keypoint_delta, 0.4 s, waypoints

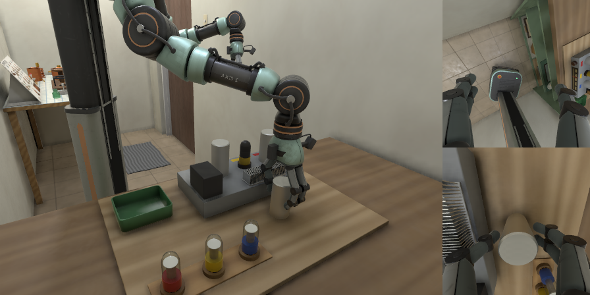R 145 361 535, 1 100 -1, 51 -2 -86, 55, tips 0 -36 145, 12 36 146, -12 36 146. L 72 213 1186, 4 94 -33, 11 -34 -94, 126, tips 0 75 145, 12 -74 147, -12 -74 147. Base. Camera 427, 1 41 91, 100 -2 0

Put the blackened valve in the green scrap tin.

R500447501497500504501499497t500500500i500500500m500500500 L500500500 B500500500
